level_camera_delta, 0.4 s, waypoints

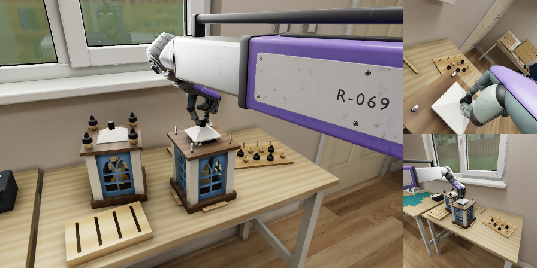R 5 295 683, 2 100 0, 81 -2 58, 0, tips 16 35 121, 16 63 122, 7 33 70, -8 29 64, -17 31 57. Base. Camera 550, 0 44 90, 100 -1 0

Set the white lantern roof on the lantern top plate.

R500502501500499501500t502511496i502489497m500500501r500500498l501500501 B500500500
